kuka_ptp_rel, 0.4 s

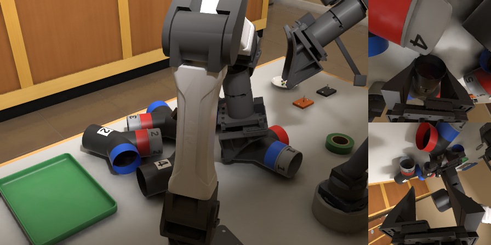R joints 43 -32 130 33 75 4, 234 -73 165, 36 69 -63, -76 61 23, 75. L joints 51 9 116 51 78 -76, 254 72 24, -12 -17 -98, 79 -61 1, 61. Camera -314 537 545, 72 -45 -53, -53 -85 0

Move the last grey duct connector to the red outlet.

R: GRIP(74.8)
L: PTP_REL {A1 -0.18, A2 -3.41, A3 -7.60, A4 10.75, A5 0.33, A6 1.86}
L: GRIP(51.0)
